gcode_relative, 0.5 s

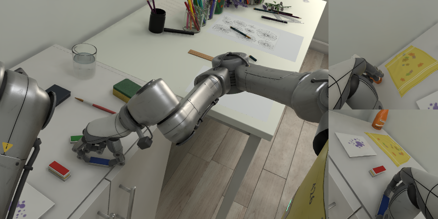R 541 -77 5, 0 0 -100, 93 36 0, 27, tips 15 20 122, 17 81 123, 7 47 76, -11 44 68. L 644 201 204, 0 0 -100, -100 0 0, 104, tips 9 10 133, 25 -112 135, 6 -113 135, -11 -113 131. Camera 223 410 656, 27 -73 -62, -88 -45 15

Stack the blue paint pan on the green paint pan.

T1 G91 G1 X8.5 Y-3.7 Z32.9 A0.0 B0.1 C3.5 S10.6
T1 M100 (thumb) 0.3 1.5 -0.4
T1 M100 (index) 0.7 -1.4 -0.3
T1 M100 (middle) 0.0 0.1 -5.1
T1 M100 (ring) 0.0 1.1 -5.4
